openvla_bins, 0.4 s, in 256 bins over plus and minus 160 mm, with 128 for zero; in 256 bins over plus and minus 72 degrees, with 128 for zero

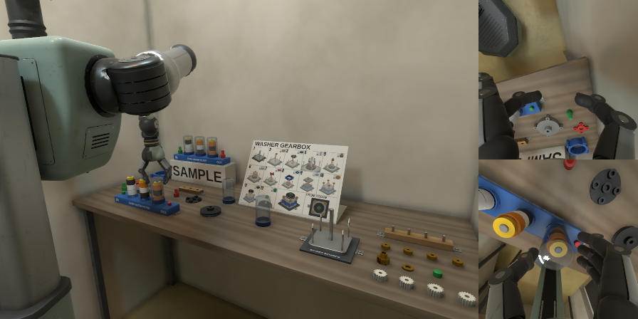R -349 85 1174, 7 97 23, 100 -7 0, 63, tips 0 -41 145, 23 39 147, 0 39 147, -23 39 147. L -736 45 1265, 3 98 22, -61 -16 78, 48, tips 0 34 129, 23 -101 131, 0 -32 131, -23 -100 131. Base. Camera 1291, -3 -97 -22

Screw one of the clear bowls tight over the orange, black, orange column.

128 128 129 125 54 111 126 128 128 128 128 128 128 128 128 128 128 128 128 128 128 128 128 128 128 98 128 128 128 128 128 128 128 128 128 128 128 128 128 128 128
